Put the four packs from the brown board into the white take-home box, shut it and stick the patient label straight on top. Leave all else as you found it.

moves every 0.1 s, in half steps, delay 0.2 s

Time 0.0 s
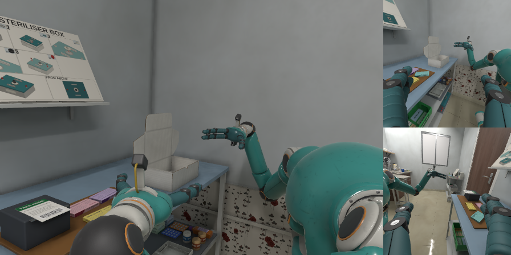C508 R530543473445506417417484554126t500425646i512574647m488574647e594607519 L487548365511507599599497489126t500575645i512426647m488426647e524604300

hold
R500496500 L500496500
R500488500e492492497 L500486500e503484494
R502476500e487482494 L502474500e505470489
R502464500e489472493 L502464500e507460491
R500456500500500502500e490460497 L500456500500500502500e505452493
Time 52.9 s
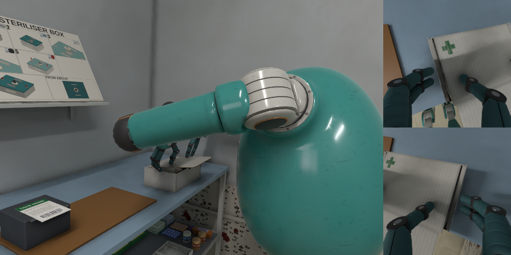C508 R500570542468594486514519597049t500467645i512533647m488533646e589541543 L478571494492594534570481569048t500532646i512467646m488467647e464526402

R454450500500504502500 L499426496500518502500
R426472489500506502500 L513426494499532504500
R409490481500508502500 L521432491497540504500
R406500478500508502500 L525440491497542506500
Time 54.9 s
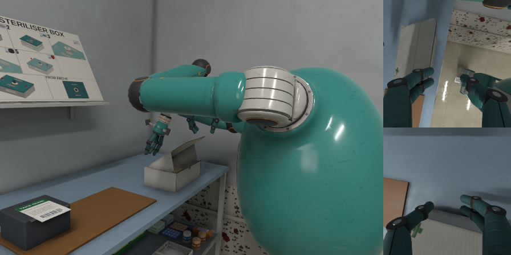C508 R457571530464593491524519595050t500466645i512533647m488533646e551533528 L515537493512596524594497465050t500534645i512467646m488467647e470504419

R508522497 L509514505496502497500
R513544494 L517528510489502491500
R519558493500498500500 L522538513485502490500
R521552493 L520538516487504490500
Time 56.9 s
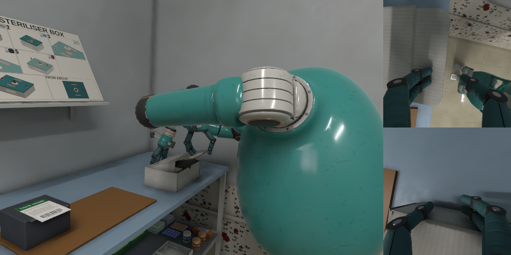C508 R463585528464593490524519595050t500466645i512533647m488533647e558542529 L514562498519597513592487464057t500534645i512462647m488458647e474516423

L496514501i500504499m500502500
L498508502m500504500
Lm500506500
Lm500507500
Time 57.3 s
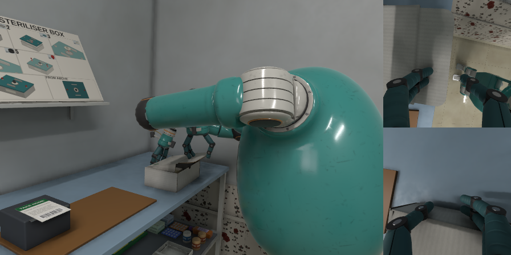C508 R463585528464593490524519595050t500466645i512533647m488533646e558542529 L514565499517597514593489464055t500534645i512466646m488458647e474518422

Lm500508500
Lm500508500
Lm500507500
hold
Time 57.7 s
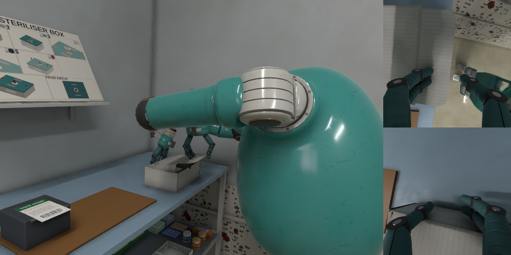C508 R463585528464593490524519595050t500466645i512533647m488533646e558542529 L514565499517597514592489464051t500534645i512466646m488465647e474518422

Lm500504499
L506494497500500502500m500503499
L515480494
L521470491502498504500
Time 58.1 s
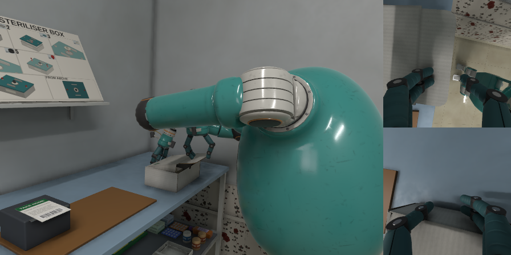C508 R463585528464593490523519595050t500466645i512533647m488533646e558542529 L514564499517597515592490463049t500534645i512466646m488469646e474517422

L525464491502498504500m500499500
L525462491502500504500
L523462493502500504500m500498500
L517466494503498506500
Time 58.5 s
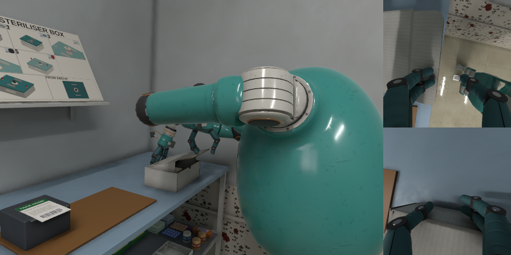C508 R463585528464593490523519595050t500466645i512533647m488533646e558542529 L519557497514598517593493464049t500534646i512466646m488469646e474513423

L512470496
L508478499500500502500
L504488499
L502496500500500500500
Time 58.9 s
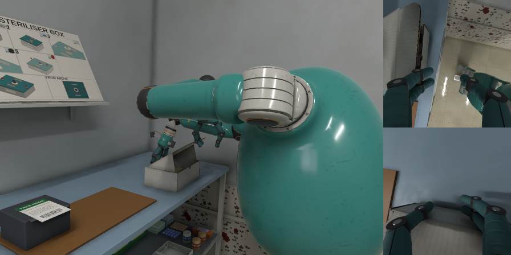C508 R463585528464593490524519595050t500466645i512533647m488533646e558542529 L522550496511598518594496465050t500534646i512466646m488467646e474509425

hold
hold
L493506505
L485512510500498500500
L483516510500498502500
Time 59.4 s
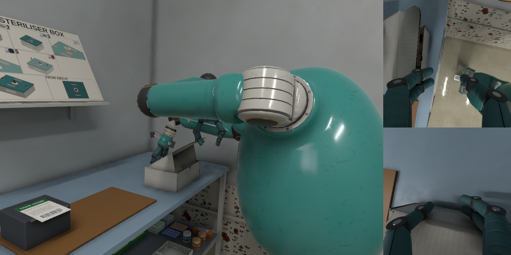C508 R463585528464593490524519595050t500466645i512533647m488533646e558542529 L522550496511598518593496465050t500534646i512466646m488467646e474509425

L485516510
L487518508502500504500m500498501
L485520506m500495501
L483520506500500502500i500498501m500491502
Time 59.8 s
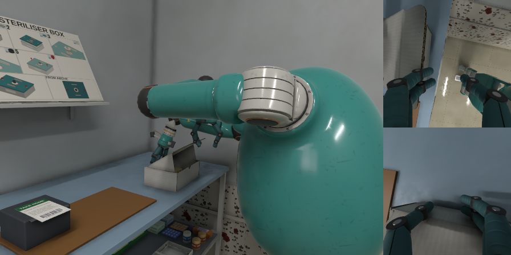C508 R463584528463593490523519595050t500466645i512533647m488533646e558541529 L519553498510598519594497465047t500534646i512468646m488473646e475510425

Rm500499501 L481520508500500502500i500496501m500488502e500516498
Li500493502m500485502
L487512506i500490502m500482502
Li500488502m500479502
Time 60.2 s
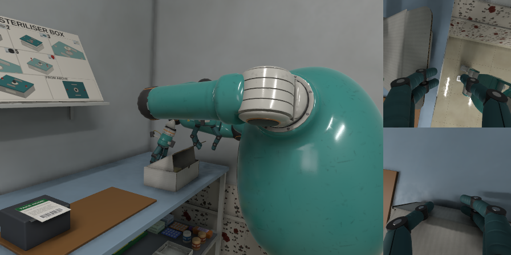C508 R462584528463592490523519595050t500466645i512533647m488535647e558541529 L518555498507598520594500465040t500534646i512475645m488478645e475511424

Rm500497500 Li500486502m500477502
Li500485502m500475502
Rm500496499 Li500484502m500474502
Li500484502m500473501
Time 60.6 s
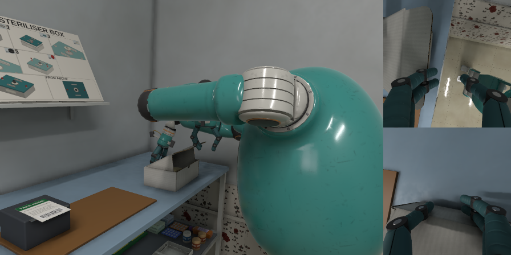C508 R462584528463593490523519595050t500466645i512533647m488535647e558541529 L519556498507598520594500465042t500534646i512473646m488476645e475512424

L483508506i500484502m500473501
Li500484501m500472500
Li500484501m500472500
Rm500497500 Lm500472500
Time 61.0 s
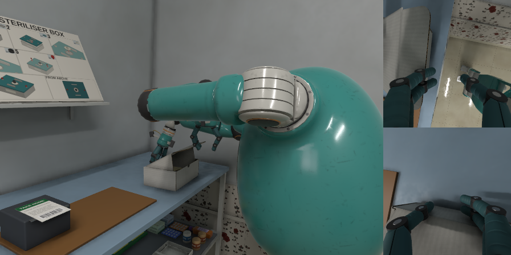C508 R462584528463592490523519595050t500466645i512533647m488533646e557541529 L519555498507598520594500465046t500534646i512469647m488472646e475511425

Li500485501m500472500
Lm500472499
L479514507500498502500i500485501m500472499
L477522507501498504500m500471499
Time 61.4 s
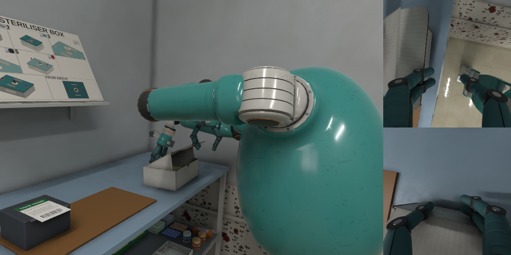C508 R462584528463592490523519595049t500466645i512533647m488534647e557541528 L519555498507598520594500465049t500534646i512467647m488469647e475511425

L473528508501498506500i500486500
L479528507501500504500
Rt500499500 L486522504501500504500i500505499m500487498
L488522504i500511500m500496499
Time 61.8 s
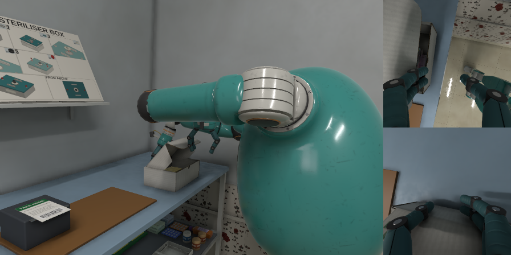C508 R463584528464593490523520595049t500466645i512533647m488531647e558541529 L516559499503598522594505466065t500534646i512454647m488450647e474513424

L488522504500500502500i500512500m500501500
L490522503m500505500
Rm500501500 L494516501m500508501
L496508501m500509500
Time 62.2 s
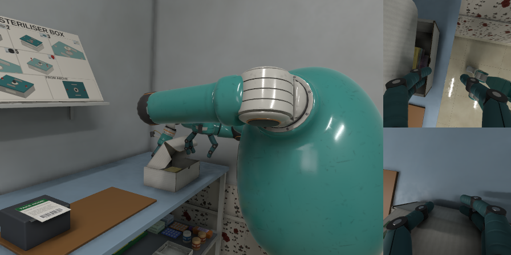C508 R463584528463593490524519595048t500466645i512533647m488531647e558541529 L514564500501598522594507466059t500534645i512465647m488451647e475514424

Rt500499501 L498504500m500509500
Rm500501500 Lm500508500
Rm500501500 Lm500507500
Rt500499500 Lm500505500
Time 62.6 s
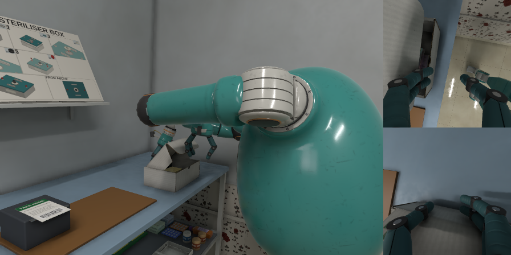C508 R463584528463593490524519595049t500466646i512533647m488532647e558541529 L514564500501598522594507466052t500534646i512466647m488463647e474515424

Rm500502500 Lm500503500
hold
Li500501500
L496510502502500502500
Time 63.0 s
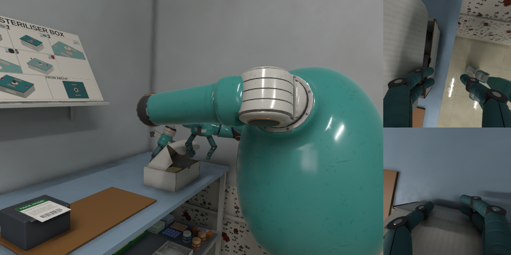C508 R463584528463593490524519595050t500466646i512533647m488533647e558541529 L514565500501598522594507466049t500534646i512467647m488468647e474515423

L490520503
Rm500499500 L485526506501502504500i500499499
L481528507501502504500m500498500
L481528508502502504500m500497500
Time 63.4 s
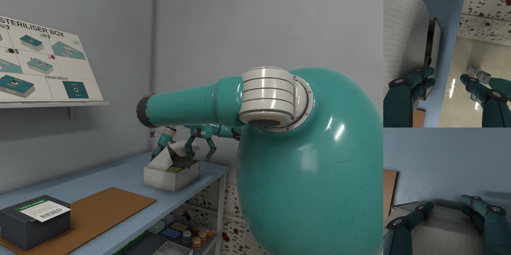C508 R463584528463593490524519595050t500466646i512533647m488533647e558541529 L512568501499597523593510465048t500534646i512468646m488470647e474516423

Rt500499499 L479526509502500504500i500499500m500496500
L477522511502500504500m500495500
L475520511502500504500i500499501m500495500
Rt500499500 L483514508502500504500
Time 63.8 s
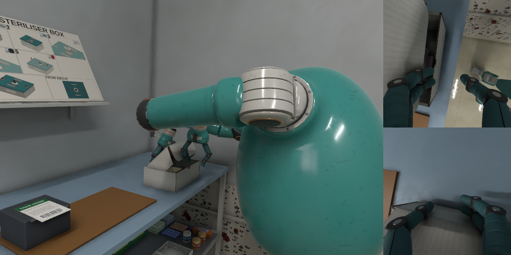C508 R463584528463593490524519595050t500466645i512533647m488533647e558541529 L507573503496597525593513465049t500534646i512468646m488468646e474518422

Rm500501500 L494506503m500496500
L511494495
L528484486
L538472483500500498500
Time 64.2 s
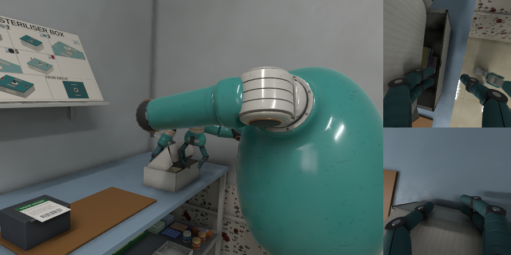C508 R463584528463593490524519595050t500466645i512533647m488533647e558541529 L508574503494596526593515466050t500534646i512467647m488467646e474519422

Rt500500501 L538466483498500496500
L530458486497500494500m500498501
L523450487497500492500
L517448488497502492500e498484502
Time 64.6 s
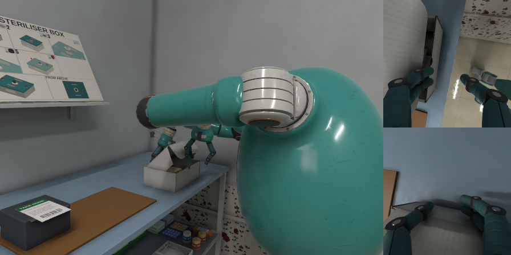C508 R463584528463593490524519595050t500466645i512533647m488533647e558541529 L514567500496597525593513466051t500534646i512467647m488465646e474515423

L515454490495502493500m500500501
L511468495m500502500
L506484497
L502496500500500498500m500502499
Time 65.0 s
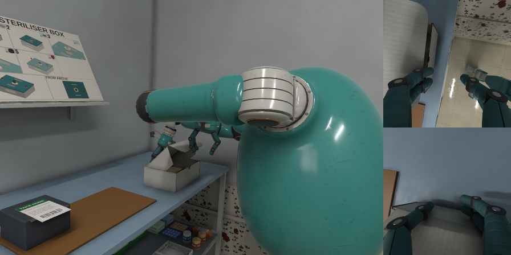C508 R463584528464593490524520595050t500466646i512533647m488533647e558542529 L517557497501597523593508465051t500534646i512467647m488465648e474512424

hold
L498500500
hold
hold
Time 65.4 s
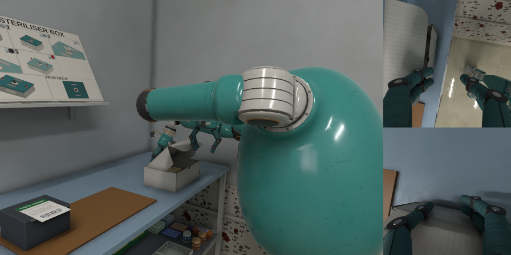C508 R463584528464593490524520595050t500466646i512533647m488533647e558542529 L517557497502597523593507465050t500534646i512467647m488467647e474512424

L500484500503498506500
L498460500505498511500
L485448506510498519500
L467450512513498527500
L448468517516496530500
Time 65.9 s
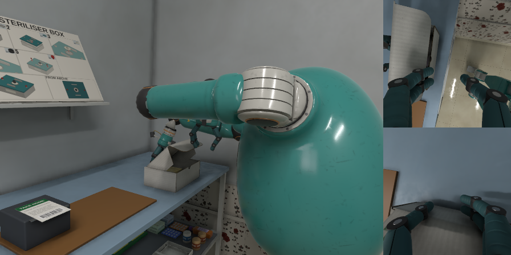C508 R463584528464593490524520595050t500465646i512533647m488533647e558542529 L516550498493596527593516466050t500534646i512467647m488467647e474506424

Rt500501500 L436488520516496532500
L432506523513496527500
L439514524508498519500
L456524518505500511500
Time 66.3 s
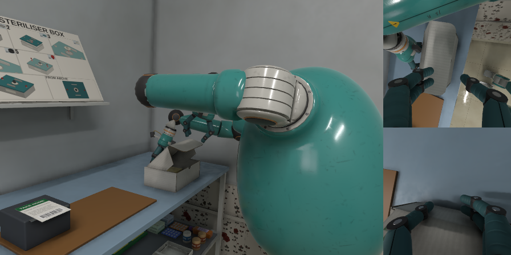C508 R463584528464593490524519595050t500466646i512533647m488533647e558542529 L505546502474590536588537471050t500534646i512467647m488467647e472501423

Rt500501499 L475532509503500506500
L485534506502500504500
L489534505503500506500
L487534506
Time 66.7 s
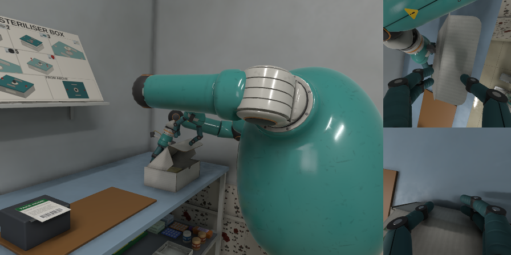C508 R463584528464593490524520595050t500466645i512533647m488533647e558542529 L496551505468586539586544473050t500534646i512467647m488467647e472504421

L485532508
Rt500500501 L483532508499500496500
L481530508497500490500
L481532508495500489500
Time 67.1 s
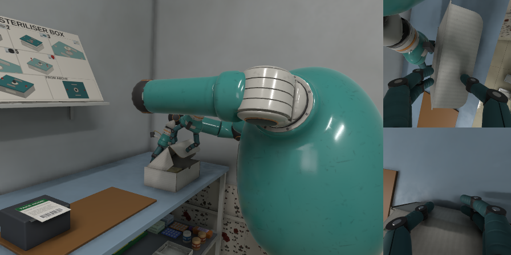C508 R463584528464593490524519595049t500466645i512533647m488533647e558542529 L493559507467586540585545473051t500534645i512467647m488467647e471507421

L487532506495500491500e502524498
L496534502498498500500
L508534497502498514500
L515536494505498524500t500498500
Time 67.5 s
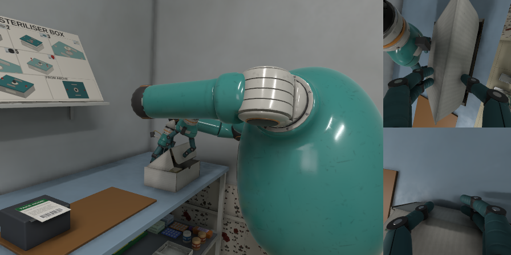C508 R463584528464593490524519595050t500466646i512533647m488533647e558542529 L491565508472589537588539472051t500535645i512467647m488467647e472512421

L517534492508498527500
L515524494507496511500
L512512496506494485500t500498500m500501500
L508504497506494469500
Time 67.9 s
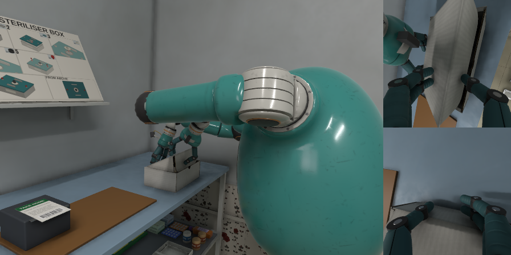C508 R463584528464593490524519595050t500466646i512533647m488533647e558542529 L494572507459582540581553475052t500535646i512467647m488466647e474515423

L508504497505494463500t500498500m500504500
L510510497501494464500t500500499m500505500
L510516497498496466500t500501500
Rt500499500 L510524499494498470500m500505500
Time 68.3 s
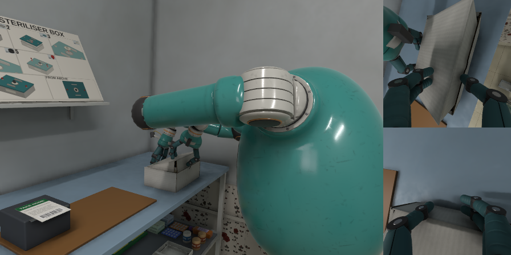C508 R463585528464593490524519595050t500466646i512533647m488533647e558542529 L496573506475588541592535481051t500533646i512467647m488464647e471519418

L508530497493498475500m500505499
L506524497494500485500m500505499
L504512499m500505499
hold
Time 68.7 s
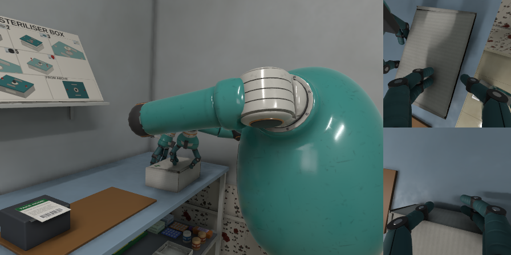C508 R463585528464593490524519595050t500466646i512533647m488533647e558542529 L498578505493593536597515482051t500534645i512467647m488466646e471522416

L502504500500500498500m500505500
hold
Rt500502500i500498500m500498500 Lt500498500i500502500m500505500
R494486503t500510500i500490500m500490500e493498495 L499490494t500490500i500505500m500511500
R487468506t500512500i500488500m500488500 L496468486t500490500
R489448505t500502500i500498500m500498500 L482446470500500502500t500495500i500506500m500505500
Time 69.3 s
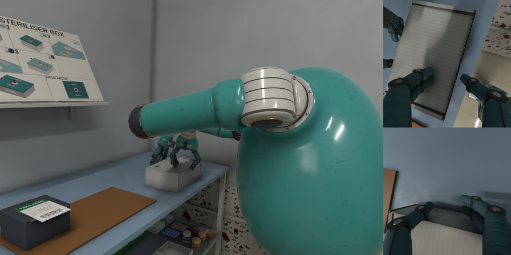C508 R463584528464593490524519595046t500468646i512531647m488531647e558542528 L498578505493593536597514482047t500532646i512468647m488469646e471522415

R498434502t500509497i500493498m500493498 L469442446501502504500t500497500i500506500m500503500
R509432507504492499500t500503500i500497500m500497500 L456458421499504510500i500506500e461480428
R516440516508480499500t500510498i500493499m500493499 L441482403498504514500t500496499i500502499m500502500
R524458527510472499500t500514495i500489497m500489497 L434498394498504516500t500499500i500502500m500500501
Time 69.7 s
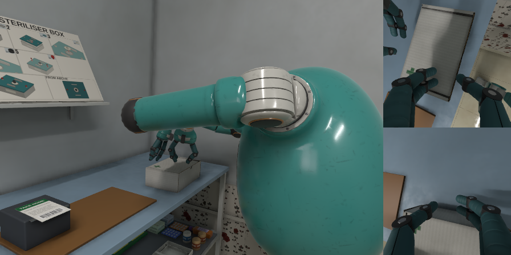C508 R462570529464593491521518596027t500478644i512522646m488523646e556535531 L492567494490593537596518481033t500525646i512475647m488476646e464516405

R524476533512468498500t500499500i500501500m500501500 L434502392498506518500m500501500
R525490535514466498500t500495502i500503501m500502501 L434504392498506518500i500501500
R525494537514464498500 L433504390496506519500
R527494537514464498500 L433504388496506519500
